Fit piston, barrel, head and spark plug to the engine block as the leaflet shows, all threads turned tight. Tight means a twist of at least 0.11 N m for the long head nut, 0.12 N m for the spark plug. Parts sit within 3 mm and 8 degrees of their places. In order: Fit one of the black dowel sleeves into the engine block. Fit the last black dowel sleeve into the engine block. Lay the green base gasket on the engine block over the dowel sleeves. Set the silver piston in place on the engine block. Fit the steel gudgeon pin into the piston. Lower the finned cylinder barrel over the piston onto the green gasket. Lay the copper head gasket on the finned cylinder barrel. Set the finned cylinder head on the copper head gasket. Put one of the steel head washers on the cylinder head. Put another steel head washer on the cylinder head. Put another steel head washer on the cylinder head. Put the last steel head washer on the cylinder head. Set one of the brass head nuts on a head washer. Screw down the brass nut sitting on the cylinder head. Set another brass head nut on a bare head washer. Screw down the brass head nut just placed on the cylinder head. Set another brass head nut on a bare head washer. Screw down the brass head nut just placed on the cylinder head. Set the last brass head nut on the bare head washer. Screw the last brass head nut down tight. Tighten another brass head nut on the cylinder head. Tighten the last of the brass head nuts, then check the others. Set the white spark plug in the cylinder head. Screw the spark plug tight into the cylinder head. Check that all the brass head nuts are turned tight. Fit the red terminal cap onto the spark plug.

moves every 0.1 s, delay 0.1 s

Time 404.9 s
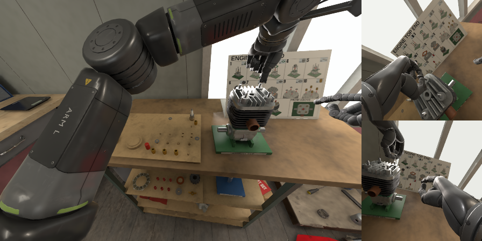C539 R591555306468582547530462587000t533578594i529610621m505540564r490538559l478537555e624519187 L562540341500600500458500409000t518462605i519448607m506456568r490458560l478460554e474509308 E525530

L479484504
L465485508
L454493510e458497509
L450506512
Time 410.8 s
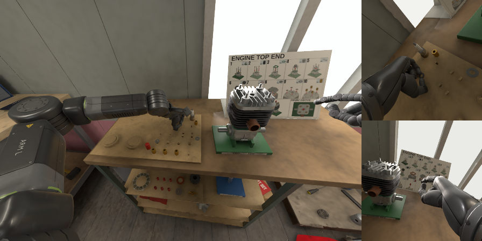C539 R592555306468582547530462587000t533578594i529610621m505540564r490538559l478537555e624519187 L492598358500600500458500409010t517470605i518435605m506456573r490460565l478461559e406541312 E525530

L501500503i500498501r500500501
L501500503
L501500502
Li499498501
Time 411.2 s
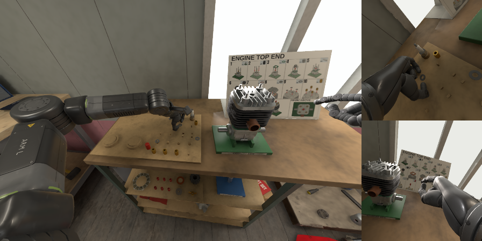C539 R592555306468582547530462587000t533578594i529610621m505540564r490538559l478537555e624519187 L492598360500600500458500409018t517477606i517431607m506456574r490460566l478461559e407541313 E525530

hold
L500500500
hold
Li499497501
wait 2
L499501498
L499502497
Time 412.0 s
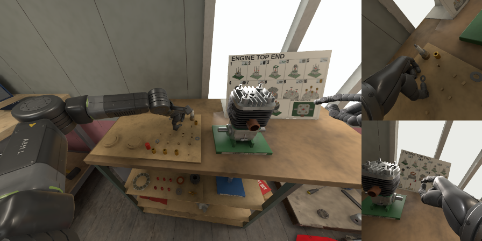C539 R592555306468582547530462587000t533578594i529610621m505540564r490538559l478537555e624519187 L493598360500600501458501409019t517477606i517429607m506456574r490460566l478461559e407541313 E525530

Li499498502
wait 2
Lt500496501i500504501
Li501505500
Lt501496500
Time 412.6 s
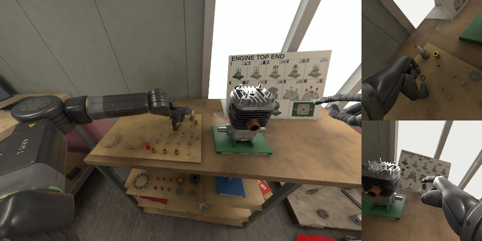C539 R592555306468582547530462587000t533578594i529610621m505540564r490538559l478537555e625519187 L493598360501600501458501409017t517475606i517430608m506456574r490460566l478461559e407541313 E525530

Li501505500
Li500504501
Lt500498500i500504500
Lt500497501i500504501
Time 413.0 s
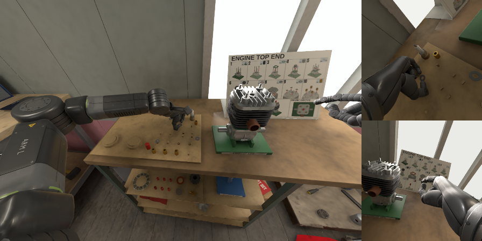C539 R592555306468582547530462587000t533578594i529610621m505540564r490538559l478537555e624519187 L493598360500600501458501409011t517472606i518436607m506456574r490460566l478461559e407541313 E525530

Li500504501
Lt500497500i500504501
Lt500496500i500505501
Li500505500
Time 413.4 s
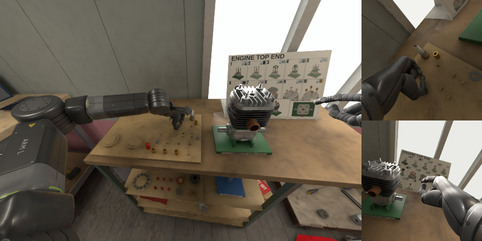C539 R592555306468582547530462587000t533578594i529610621m505540564r490538559l478537555e624519187 L493598360500600501458501409006t517469607i518440608m506456574r490460566l478461559e407541313 E525530

Lt500500499i500501499
Lt501497498i501503498m500500498r500499498l501500499
Lm500500497r500500497l501500497
Li501504499m500500497r500500497
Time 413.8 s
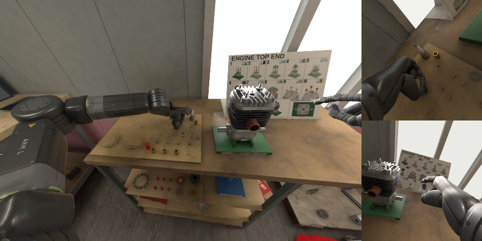C539 R592555306468582547530462587000t533578594i529610621m505540564r490538559l478537555e624519187 L493598360500600501458501409005t518469606i518440607m507456573r490460565l479461559e407541313 E525530

Lm500500497r500500497l500500498
Lm500500497r500500497l500500498
hold
Lt500497498m500500497r500500497l500499498
hold
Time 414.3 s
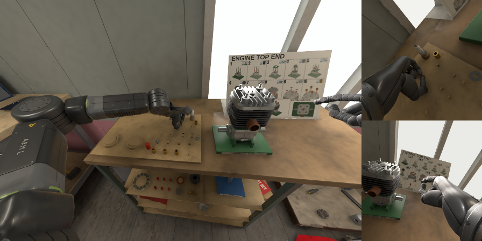C539 R592555306468582547530462587000t533578594i529610621m505540564r490538559l478537555e625519187 L493598360500600501458501409005t518468607i519440608m507456568r490460561l479460555e407541313 E525530

L500498499m500500497r500499498l500499498
L500495498
L500490499
L499486499m500499499r499499499
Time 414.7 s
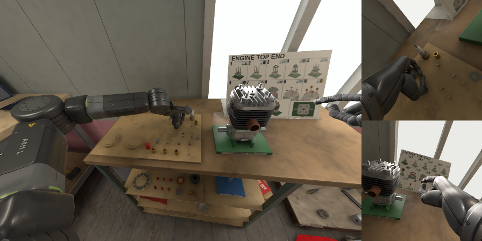C539 R592555306468582547530462587000t533578594i529610621m505540564r490538559l478537555e624519187 L493597360500600500458500409005t518468606i519440608m507456565r490459558l478459553e407541313 E525530

L499477499
L501468499
L508458497e507482501
L517454495e516477503
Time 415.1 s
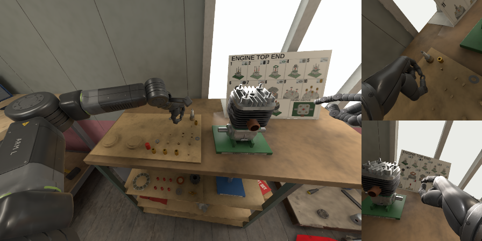C539 R592555306468582547530462587000t533578594i529610621m505540564r490538559l478537555e625519187 L494585359500600500458500409005t518468606i519440608m507455564r490458558l478459553e408537312 E525530

L528456491
L536460489
L541463488
L541463489
